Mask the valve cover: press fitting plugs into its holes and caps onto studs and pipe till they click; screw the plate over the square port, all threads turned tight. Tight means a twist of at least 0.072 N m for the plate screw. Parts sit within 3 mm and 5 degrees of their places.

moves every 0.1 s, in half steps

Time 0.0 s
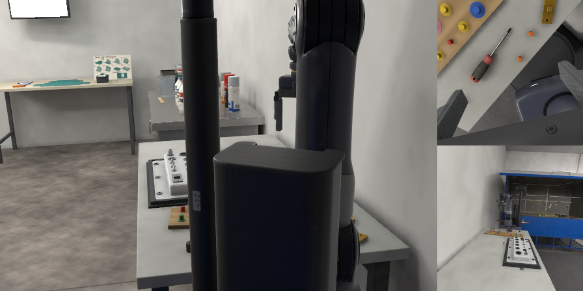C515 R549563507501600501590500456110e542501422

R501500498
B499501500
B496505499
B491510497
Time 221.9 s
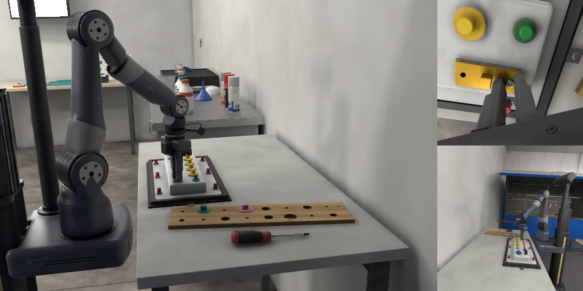C515 R465618587500600500568500426012e419502546

R501498498500388500500
R498500499500390500500
R498500499502390501500
R501500498502388501500
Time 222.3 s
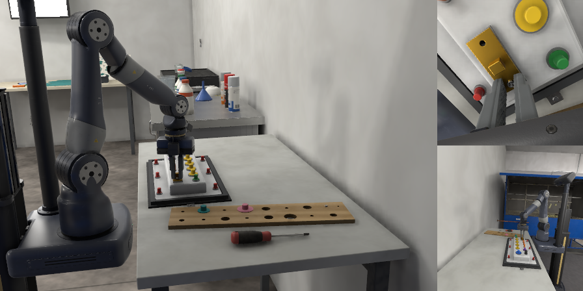C515 R465618587500600500600500500012e419502546

R501500498502388501500
R501498498500390500500
R501498498500388500500
R500500500502388501500
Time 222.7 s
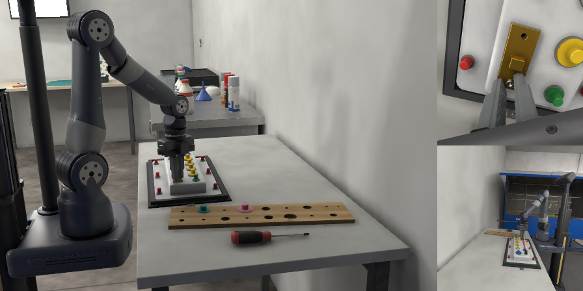C515 R465618587500600500575500566012e419502546

R498500499502390501500
R499500497503390499500
R499498497501390498500
R501498498500388500500
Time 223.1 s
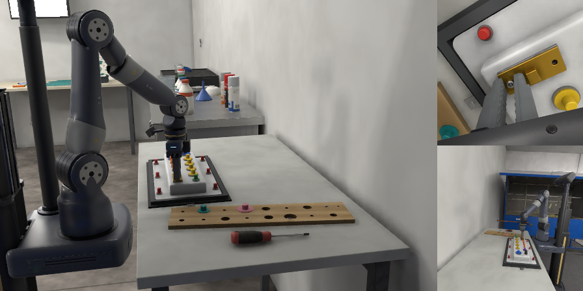C515 R465618587500600500502500600012e418502546

R500500500500398500500
R501500498502436501500
R499500497502476501500
hold
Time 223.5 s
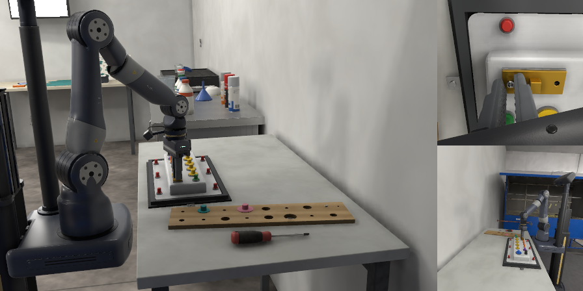C515 R465618587500600500454500589012e419502546

hold
R500498500500502500488
hold
R501498498500500500500
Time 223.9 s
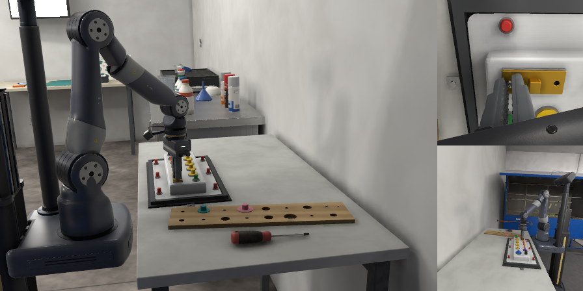C515 R465618587500600500455500589008e419502546

hold
R501498498500508500500
R501498498500546500500
R501498498498586499500
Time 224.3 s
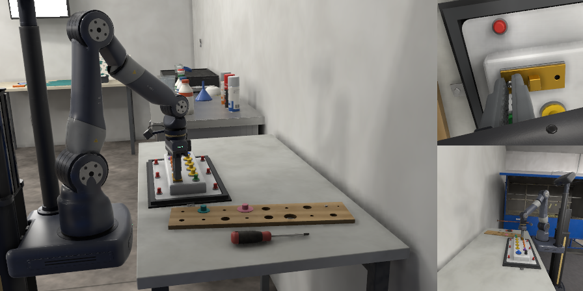C515 R465618587500600500477500597007e419502546

R501498498498606499500
R501498498498610499500
R501498498498610499500
R501498498498612499500
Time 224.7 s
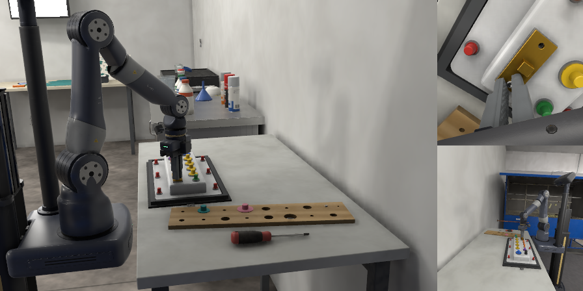C515 R465618587500600500554500584007e419502546

R501498498498612499500
R501498498498612499500
R499498497500612500500
R499498497500612500500
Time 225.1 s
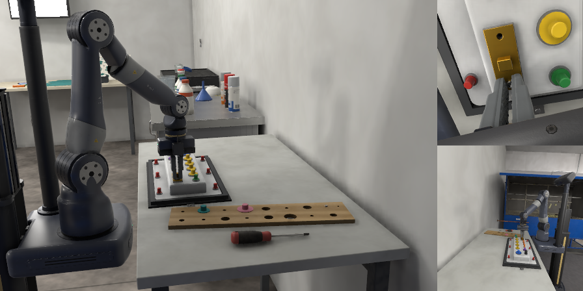C515 R465618587500600500597500526007e419502546

R499498497498610499500
R499498497498610499500
R499498497500610500500
R499498497500612500500
